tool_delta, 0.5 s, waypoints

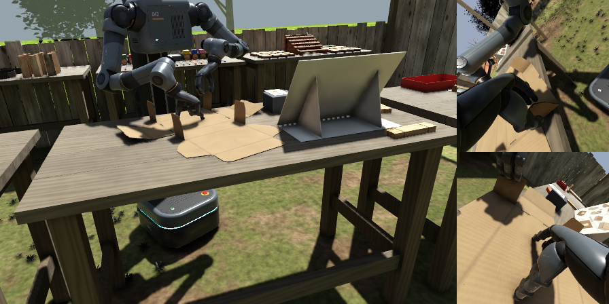R -174 382 1257, -2 100 0, 92 1 39, 71, tips 17 -13 122, 29 106 124, 6 44 75, -13 40 67. L -118 317 1474, 11 98 -18, 84 0 54, 32, tips 17 -20 124, 25 -67 125, 6 -70 124, -15 -73 121. Base. Camera 1249, -2 39 92, 100 4 0

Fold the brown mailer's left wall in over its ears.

R500500522498500500499t500500500i500499501m500500500r500500499 L503500518501502499486t500490500i500507500m500509500r502513500 B500500500
